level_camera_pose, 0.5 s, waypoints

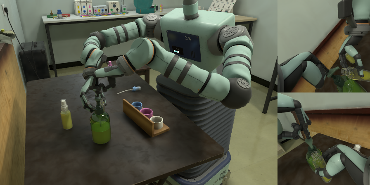R -143 394 694, 59 68 -43, -73 22 -65, 25, tips 13 19 105, 19 56 106, 4 57 106. L -133 322 643, -33 94 -5, 93 34 17, 0, tips 18 -37 68, 14 -40 105, 5 -37 63. Base. Camera 1235, 0 44 90, 100 1 0
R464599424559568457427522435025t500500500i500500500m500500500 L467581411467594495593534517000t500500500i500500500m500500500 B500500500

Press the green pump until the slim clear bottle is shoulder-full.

R464598423559568457427522435010t503529490i498481494m500490496 L466586410467594494593534517000t500499500
